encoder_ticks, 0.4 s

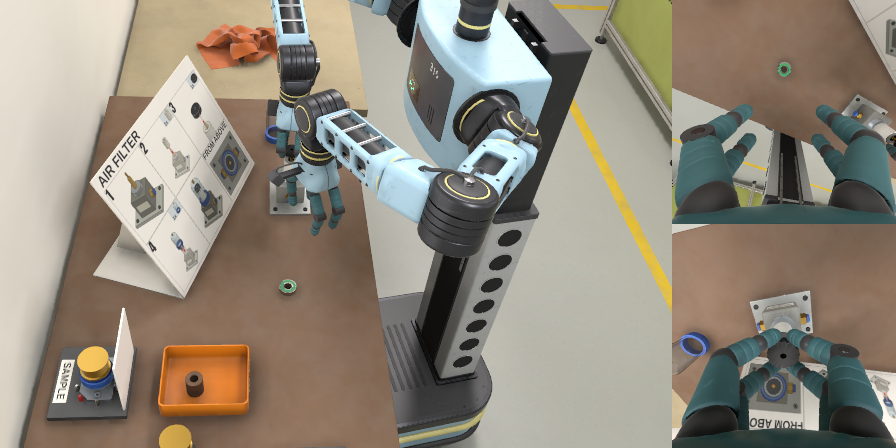R joints 101 39 -106 126 -89 77 -165, 354 -93 136, 0 0 -100, 34 94 0, 4, tips 20 -10 128, 19 11 129, -19 9 128, -19 -11 129. L joints 114 52 -107 127 -77 83 -2, 370 155 205, 0 0 -100, 27 -96 0, 65, tips 19 41 131, 19 -40 131, -19 -40 131, -19 40 131. Torso joints 748. Base. Camera 629 1024 1109, -23 -66 -72, -96 25 8
3198,2493,838,3479,1038,2928,172,4,20,-10,128,19,11,129,-19,9,128,-19,-11,129,3344,2637,833,3491,1172,2993,2026,65,19,41,131,19,-40,131,-19,-40,131,-19,40,131,748,0,0,2048

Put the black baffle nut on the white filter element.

3185,2490,827,3475,1019,2918,174,0,19,2,122,19,-12,116,-19,-12,117,-19,12,116,3344,2637,832,3491,1172,2993,2026,65,19,41,131,19,-41,131,-19,-41,131,-19,41,131,748,0,0,2048
